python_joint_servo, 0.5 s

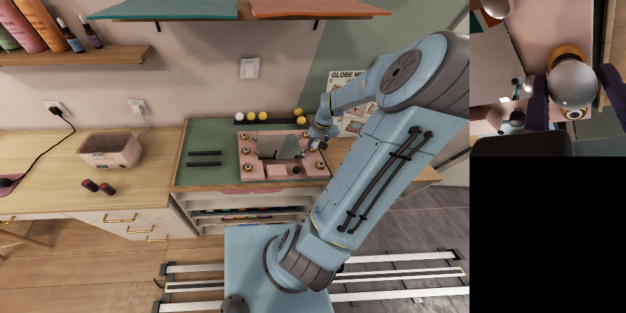R joints 37 22 18 114 -23 52 -28, 466 -167 78, 1 0 -100, 0 -100 0, 48. Torso joints 436. Base. Camera 15 181 577, 62 -3 -79, -4 -100 0
arm.servo_j([0.640, 0.383, 0.312, 1.988, -0.400, 0.916, -0.481])
arm.gripper.move(0.048)
torso.move(0.436)
base.move(0.000, 0.000, 0.000)

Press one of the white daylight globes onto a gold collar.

arm.servo_j([0.635, 0.344, 0.321, 1.952, -0.405, 1.004, -0.515])
arm.gripper.move(0.047)
